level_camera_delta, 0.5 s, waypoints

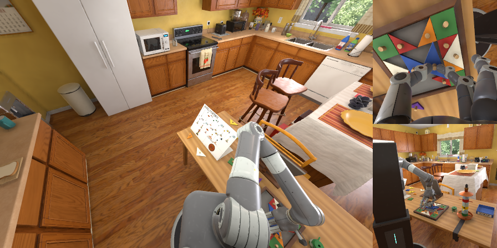R 510 925 52, -2 100 -5, -98 -3 -17, 8, tips 0 -17 175, 30 94 176, 0 13 177, -30 95 176. Base. Camera 1002, 0 75 66, 100 0 0

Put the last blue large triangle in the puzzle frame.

R491504499503504500492t500509497i500500500m500486494r500500500 B500500500
